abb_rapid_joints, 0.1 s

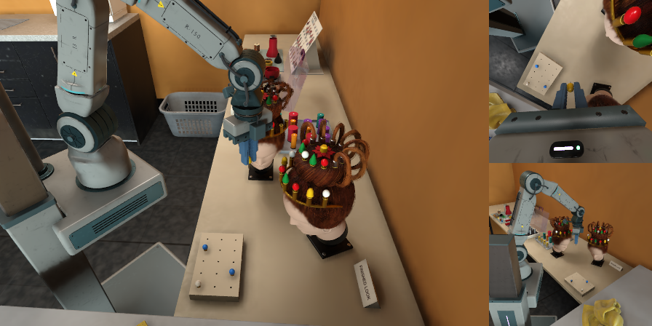R joints 63 14 5 116 -2 50 -136, 283 -356 209, 0 0 -100, 98 -18 0, 13. Torso joints 518. Base. Camera -176 -779 674, 57 55 -61, 68 -74 -2
MoveAbsJ [62.6,14.1,5.4,115.8,-1.9,50.4,-135.5], vmax, fine, tool0;
g_MoveTo 13.2;
Set_torso [517.7];
Set_base [0.0,0.0,0.0];

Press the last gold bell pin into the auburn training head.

MoveAbsJ [58.6,13.1,7.2,108.8,-2.1,58.4,-130.8], vmax, fine, tool0;
g_MoveTo 0.1;
